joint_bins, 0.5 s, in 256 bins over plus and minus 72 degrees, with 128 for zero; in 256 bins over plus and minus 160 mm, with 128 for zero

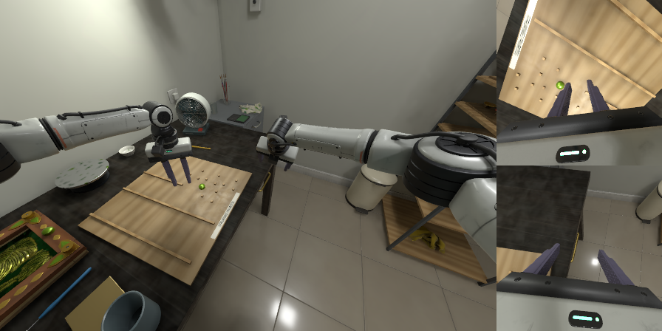R joints 91 4 -107 58 -109 59 79, 689 -22 86, 52 0 -85, -22 -97 -14, 96. L joints 92 45 -101 76 94 -82 55, 549 316 81, 0 0 -100, -43 90 0, 39. Torso joints 301. Base. Camera 154 11 528, 75 10 -65, 14 -99 0

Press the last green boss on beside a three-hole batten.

128 128 128 128 128 128 128 191 125 109 131 108 129 126 127 78 128 128 128 128
